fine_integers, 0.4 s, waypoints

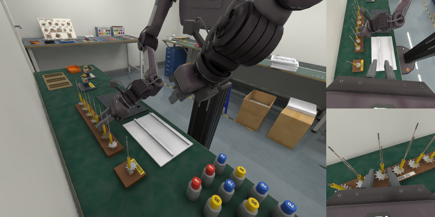R 544 -89 51, 79 -24 -57, -30 -96 -1, 36. L 414 185 245, -9 -61 -79, -99 15 0, 20. Base. Camera 674 409 430, -57 -61 -54, -75 65 6
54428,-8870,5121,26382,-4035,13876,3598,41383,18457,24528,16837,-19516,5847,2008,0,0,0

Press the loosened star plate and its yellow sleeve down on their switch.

54440,-8807,4542,26381,-4034,13878,1998,41381,18463,24529,16848,-19525,5832,2008,-1,-17,0
